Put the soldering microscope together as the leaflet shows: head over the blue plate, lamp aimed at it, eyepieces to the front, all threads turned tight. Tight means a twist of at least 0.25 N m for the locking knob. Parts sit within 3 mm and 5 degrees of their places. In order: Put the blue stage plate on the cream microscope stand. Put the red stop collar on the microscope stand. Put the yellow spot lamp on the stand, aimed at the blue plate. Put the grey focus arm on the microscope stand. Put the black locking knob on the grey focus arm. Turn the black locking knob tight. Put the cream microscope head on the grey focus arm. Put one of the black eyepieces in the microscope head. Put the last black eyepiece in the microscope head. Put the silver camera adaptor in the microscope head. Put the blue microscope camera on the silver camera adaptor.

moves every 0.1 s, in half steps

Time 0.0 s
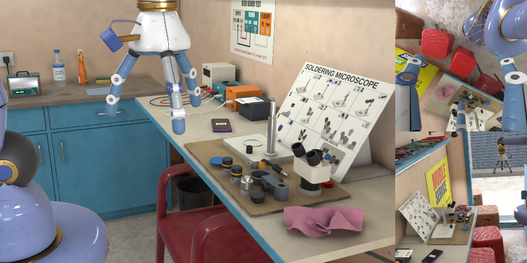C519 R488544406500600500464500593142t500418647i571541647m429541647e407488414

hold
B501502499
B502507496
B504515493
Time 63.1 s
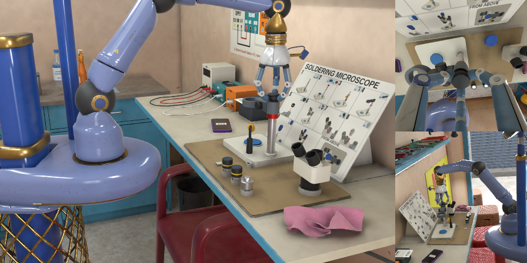C519 R557574547501600499461500408030t500477646i519512646m480511646e475503551

R500498500501616498500
R500496500501616498500
R500496500501608498500t500508497i489494495m512493495
R500498500500568500500t500503499i496498498m504498498
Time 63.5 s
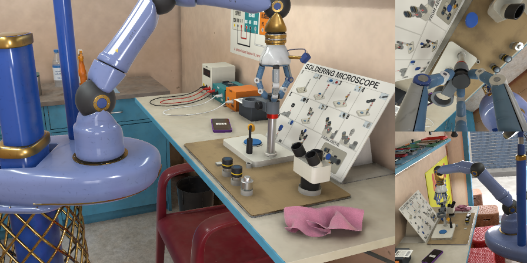C519 R557574547501600499407501462030t500477646i519512646m480511646e475504555

R500498500500526500500t500499500i501500500m499500500
Rt500499500i501501500m499500500
Rt500498500i501501500m498500500
Rt500498500i501501500m498500500
Rt500497500i502502500m497501500
Ri502502500
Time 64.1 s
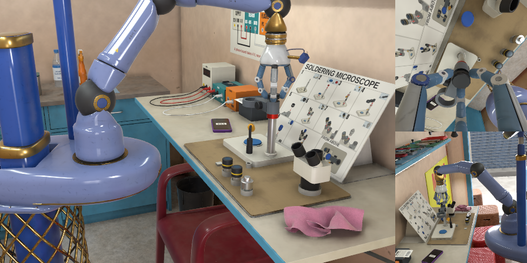C519 R557574547501600499406501466038t500473646i523514647m476513647e475505555

Rt500498500i503501500m498502500
Rt500498500
R498500499500494500500
R498500499500454500500
R500498500499412502500
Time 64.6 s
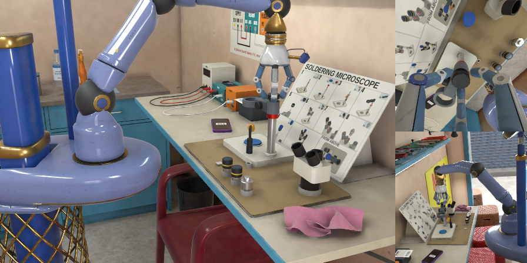C519 R557574547501600499411501455042t500471646i525515647m475514647e475504555

R500498500499390502500
R500500500497386501500
R500500500497384501500
R500500500499384502500
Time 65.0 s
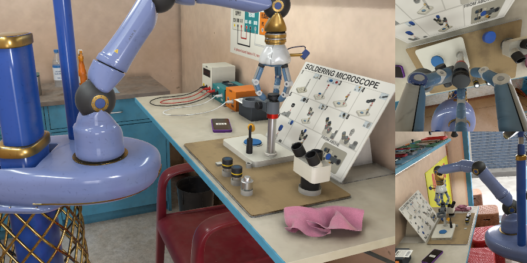C519 R557574547501600499471499404042t500471646i525515647m475515647e475503550

R500500500499384502500
R500500500499386502500
R500498500499386502500
R500498500499386502500
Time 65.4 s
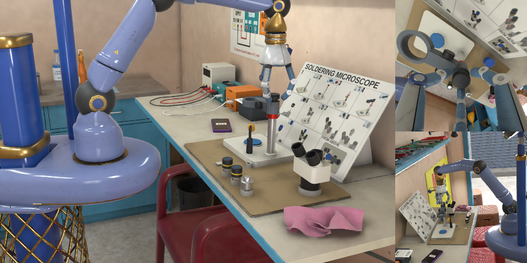C519 R557574547501600499551498414042t500471646i525515647m475515647e475502546

R500500500499384502500
R498500499499384502500
R500500500499386502500
R500500500499386502500
